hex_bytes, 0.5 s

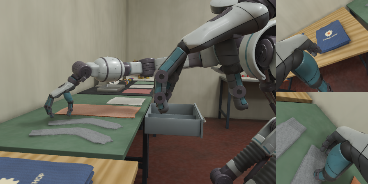R -400 300 1159, 0 100 1, -95 0 -32, 60, tips 21 18 153, 30 98 155, 6 99 154. L 115 79 405, -1 100 4, 100 1 4, 119, tips 21 14 152, 30 -130 154, 6 -130 154. Base. Camera 1149, 0 16 99, 100 -1 0

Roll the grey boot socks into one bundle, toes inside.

8008008008008008007F2800800800800800800800800800A0F5B49758258DE858000800800800800800800800800800800800800
